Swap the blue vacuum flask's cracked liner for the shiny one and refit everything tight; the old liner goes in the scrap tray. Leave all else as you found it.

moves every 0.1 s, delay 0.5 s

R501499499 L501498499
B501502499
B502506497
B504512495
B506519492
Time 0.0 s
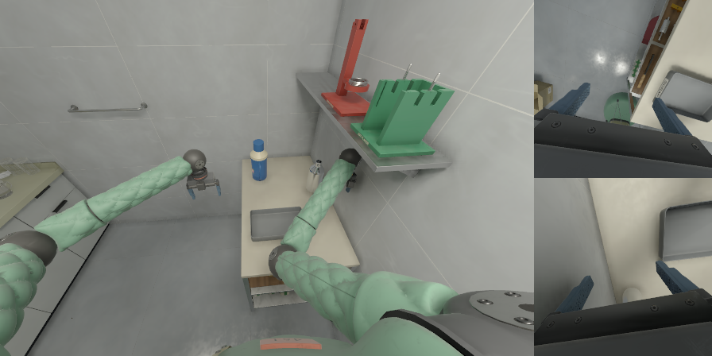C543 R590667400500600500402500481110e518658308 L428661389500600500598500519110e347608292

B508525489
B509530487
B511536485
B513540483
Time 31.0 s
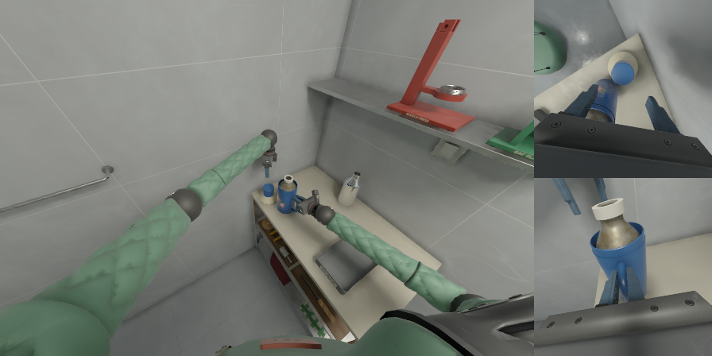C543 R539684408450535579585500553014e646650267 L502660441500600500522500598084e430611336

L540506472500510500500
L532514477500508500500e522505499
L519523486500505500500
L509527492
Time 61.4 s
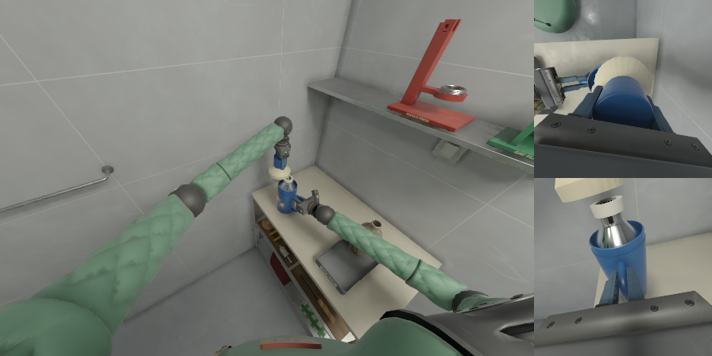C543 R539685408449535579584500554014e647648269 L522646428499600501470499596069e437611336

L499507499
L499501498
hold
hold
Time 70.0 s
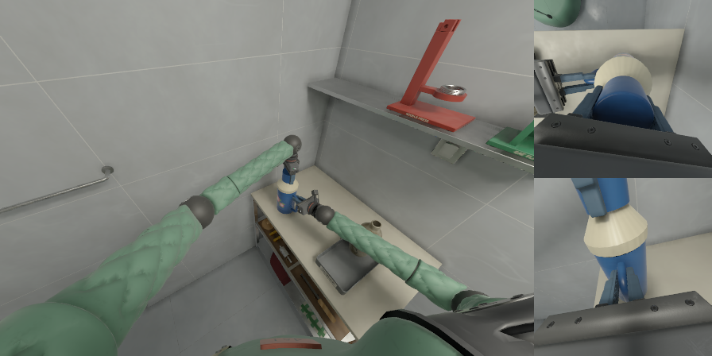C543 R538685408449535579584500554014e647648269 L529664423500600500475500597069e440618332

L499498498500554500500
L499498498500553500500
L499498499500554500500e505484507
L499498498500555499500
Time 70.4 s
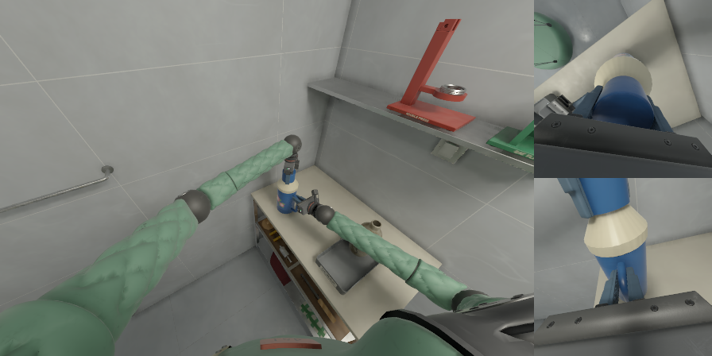C543 R538685408449536579584500554014e647648269 L529664423500600500541500591069e437613335

L499498498500555499500
L500499498500554500500e506486506
L500499498499554500500
L500499498499554500500
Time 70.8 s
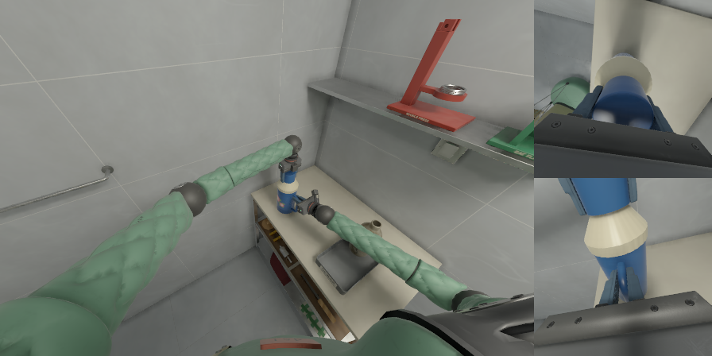C543 R538685408450536579584500554014e647648269 L529664423499600500595501532069e434606338

L500498498499554500500
L499498498499555500500e509488505
L499499498499555500500
L499499498499555500500
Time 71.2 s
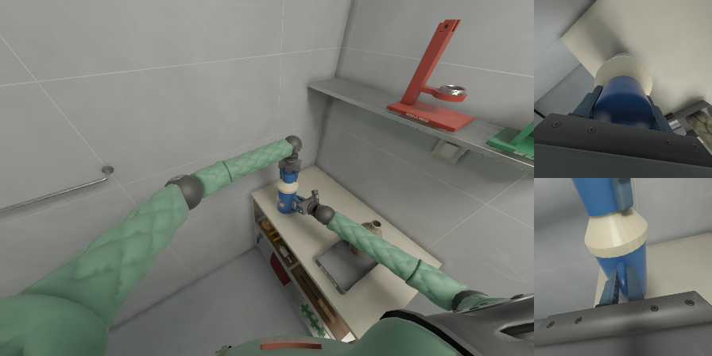C543 R539685408450536579584500554014e647648269 L529664423500600500588500452069e432601340

L500499498499554500500e510491503
L500499498499553500500
L499499498499555500500
L499499498499555500500e511492503
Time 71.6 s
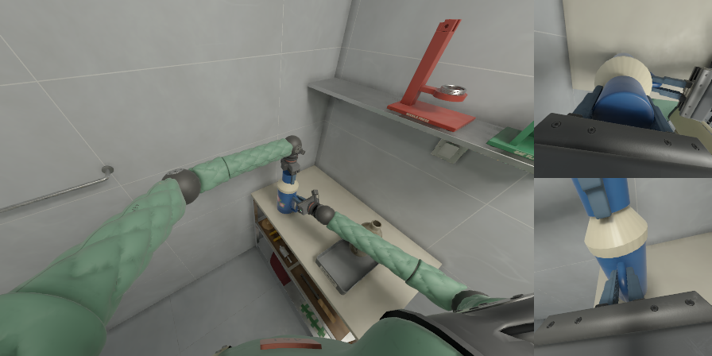C543 R539685408450536579584500554014e647648269 L529665423500600500525500403069e431596342

L499499498499553500500
L499499498500552501500
R499498499500499500500 L499498497500540501500
L499498498500527500500
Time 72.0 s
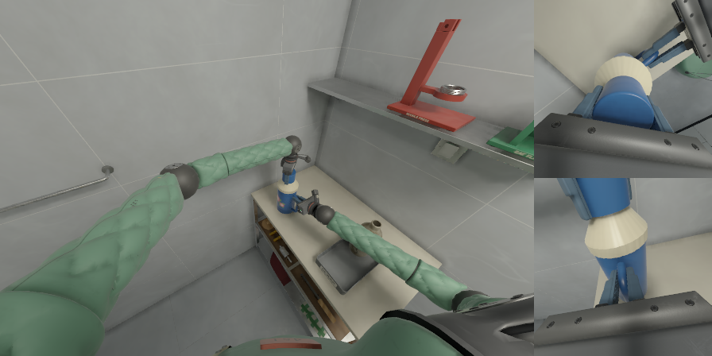C543 R539685408450536579584500554014e647648269 L529665423500600500445500417069e431592343

R499499499 L497499497499517501500
hold
L497499497499507501500
hold
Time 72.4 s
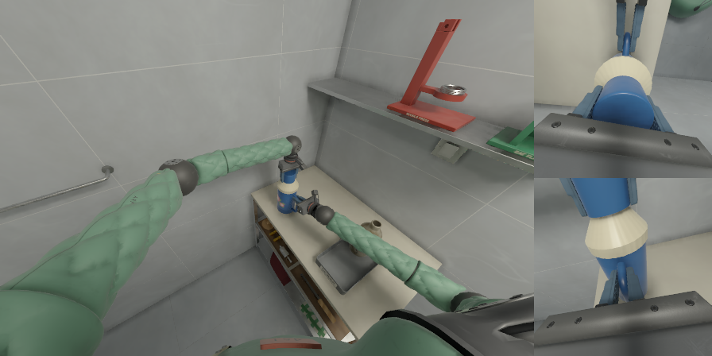C543 R539685408451535580585500552015e645650267 L530665423500600501405501469069e431589344

R500499500500496499540 L497499497499506501523
R500499500500496499540
R500499500500497499540
R499499498500498499527
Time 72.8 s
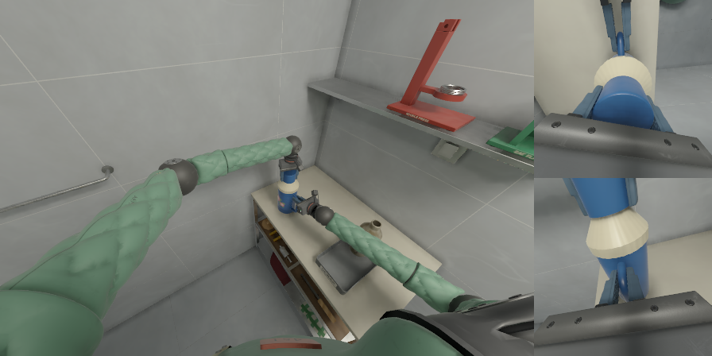C543 R538685408451535580586501552014e645651267 L530665423501600500402501478069e430589344

R498498498
hold
R499498497 L499495499
R503496492e502498500 L499484499e509491503
R507493487e506495495 L499471498
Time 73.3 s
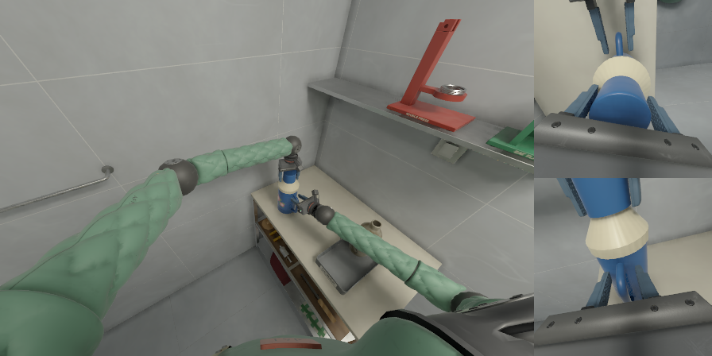C543 R539685408450536579585501553058e647648268 L529665423500600500402500482092e430589344

R510490481e511492491 L498461497
R512489478e514490489 L494460496
R512489478e514490488 L485467491
R511490480e513490489 L477478485
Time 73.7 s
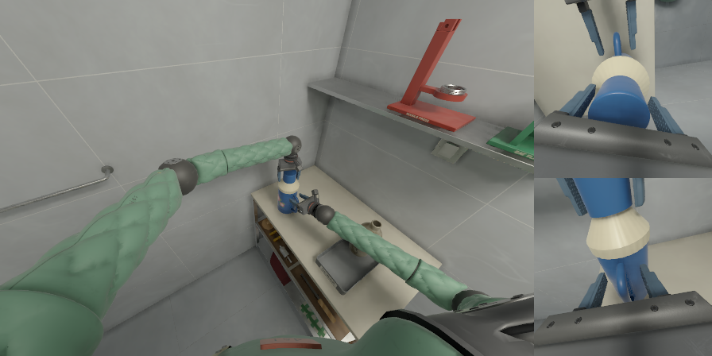C543 R539685408450536579584500554058e648648267 L529664423500600499401500483092e430587345

R509492483e511491492 L470486482
R507493485e508492494 L470491481
R506494489e506494496 L476494484
R504495492 L484495488
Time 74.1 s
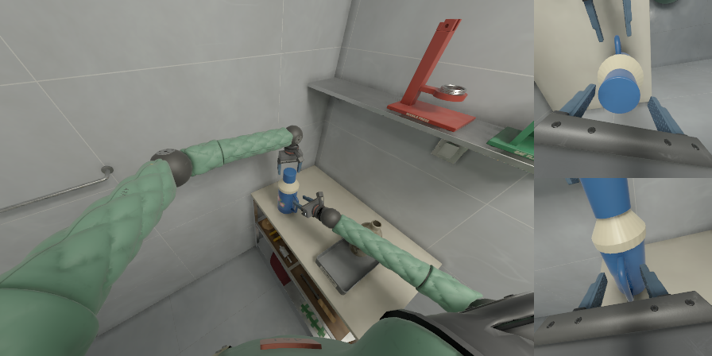C543 R544681400450536579584500554058e653644260 L527648422500600500401500483092e423579346

R503497494 L491496493
L495497497
L498498498
hold
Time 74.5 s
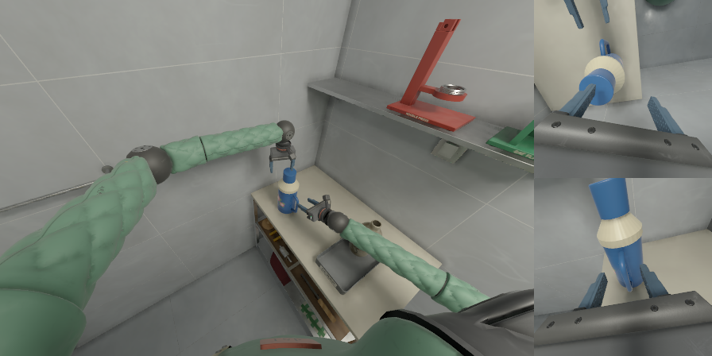C543 R548678394450536579584500554058e658641255 L516643415500600500401500483092e409578344

hold
hold
hold
hold
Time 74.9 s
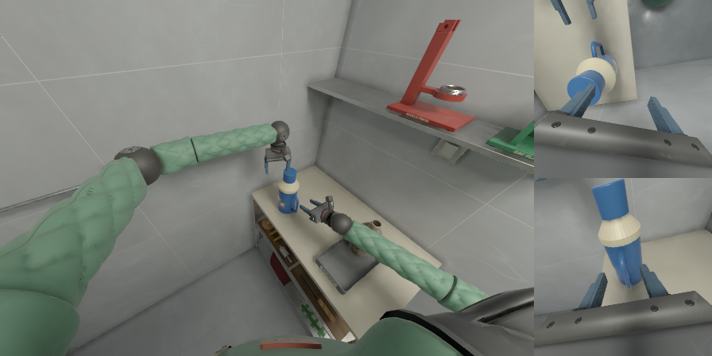C543 R550677392449536579584500554058e659640254 L512642413500600500401500483092e406578343

L500499498
hold
L499498498
hold
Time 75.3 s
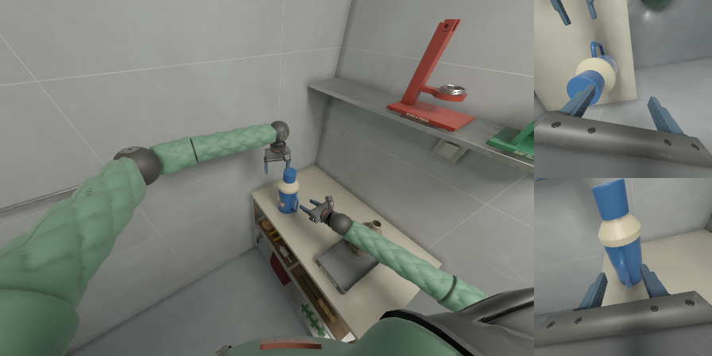C543 R549677392450536579584500554058e659640253 L512642413500600499401500483092e406578343

hold
hold
hold
hold
